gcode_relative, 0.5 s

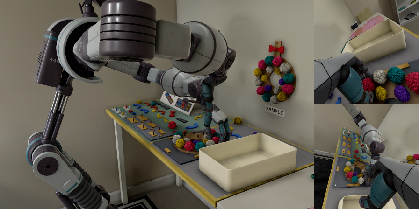R 440 -381 258, 0 0 -100, 50 86 0, 49, tips 21 23 153, 33 93 154, 9 93 154. L 587 -242 52, 2 -1 -100, -27 96 -1, 45, tips 21 -25 153, 34 -91 154, 9 -91 155. Base. Camera -213 -1273 620, 42 86 -29, 89 -45 -5

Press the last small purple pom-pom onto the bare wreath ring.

T1 G91 G1 X0.0 Y0.0 Z0.0 A0.0 B0.0 C0.0 S49.2
T2 G91 G1 X36.6 Y-0.9 Z38.8 A0.1 B0.4 C1.2 S39.2
T2 M100 (thumb) 0.8 -2.8 0.0
T2 M100 (index) 0.0 1.0 0.0
T2 M100 (middle) 0.0 1.5 0.0
